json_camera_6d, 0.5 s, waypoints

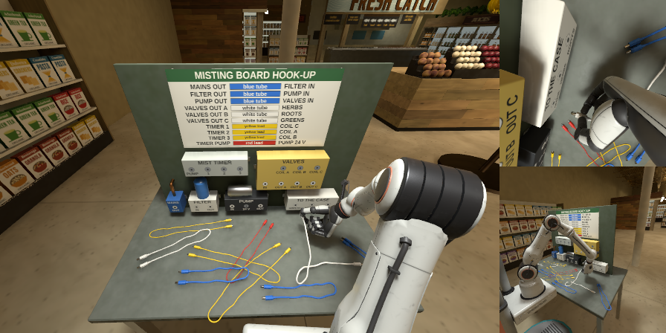R 240 239 860, -87 11 49, 39 76 53, 0, tips 24 52 154, 26 80 156, 9 63 89, -14 61 80, -31 60 72. Base. Camera 1584, 0 -81 -59
{"arm": {"position": [0.240, 0.239, 0.860], "rotation": [0.313, -0.646, 0.697, 0.390, 0.756, 0.525], "gripper": 0.000, "thumb": [0.024, 0.052, 0.154], "index": [0.026, 0.080, 0.156], "middle": [0.009, 0.063, 0.089], "ring": [-0.014, 0.061, 0.080], "little": [-0.031, 0.060, 0.072]}, "base": [0.000, 0.000, 0.000]}

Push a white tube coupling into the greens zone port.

{"arm": {"position": [0.233, 0.246, 0.889], "rotation": [0.303, -0.653, 0.694, 0.341, 0.754, 0.561], "gripper": 0.000, "thumb": [0.028, 0.075, 0.142], "index": [0.031, 0.059, 0.143], "middle": [0.009, 0.063, 0.090], "ring": [-0.014, 0.061, 0.080], "little": [-0.031, 0.060, 0.072]}, "base": [0.000, 0.000, 0.000]}
